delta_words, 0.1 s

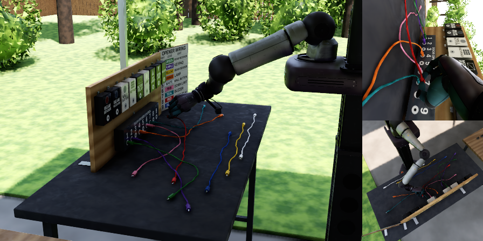R -48 578 1835, -75 63 19, -38 -18 -91, 1, tips 18 35 106, 18 57 108, 7 45 62, -10 43 55, -22 42 50. Base. Camera 645, 0 31 95, 100 0 0

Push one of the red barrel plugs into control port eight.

R left 26 down 17 away 22 tipnear 1 ccw 7 close 1t502517490i503483488m500500500r499500500l500500500
